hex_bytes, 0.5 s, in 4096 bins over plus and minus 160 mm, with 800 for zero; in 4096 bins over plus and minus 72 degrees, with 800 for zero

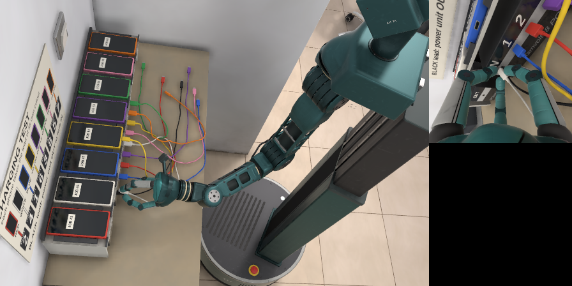R -65 1155 447, -93 37 3, 37 93 -1, 15, tips 0 -15 152, 14 8 152, -14 8 152. Base. Camera 1228, 15 87 47, 99 -17 0

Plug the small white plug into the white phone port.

7FD816808800800800E70800800800800800800800800800800800800
